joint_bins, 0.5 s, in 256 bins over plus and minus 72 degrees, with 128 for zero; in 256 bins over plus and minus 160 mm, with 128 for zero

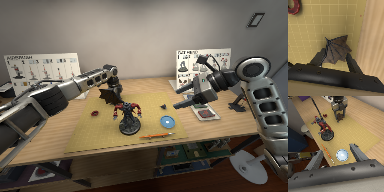R joints 36 38 -13 121 83 -94 -19, 415 -137 198, 23 67 -71, 94 -33 0, 85. L joints 76 17 -81 44 77 -85 -69, 597 179 18, 0 0 -100, 100 -10 0, 66. Torso joints 390. Base. Head 0 40. Camera 125 0 453, 76 0 -64, 0 -100 0

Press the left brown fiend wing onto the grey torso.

128 128 128 128 128 128 128 197 137 123 131 117 129 120 121 131 128 128 128 128 128 128
